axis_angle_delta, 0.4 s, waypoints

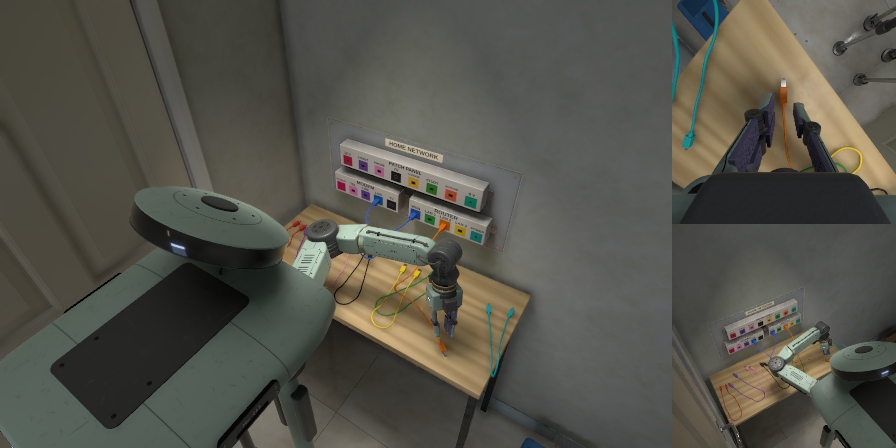R 579 -247 79, -13 -14 -98, -74 67 0, 24. Base. Camera -167 -499 1123, 59 48 -65, 59 -81 -6

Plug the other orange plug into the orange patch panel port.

position: 0.0 0.0 -5.6; rotation: -0.77 0.62 -0.15 5.1; gripper: 2.3
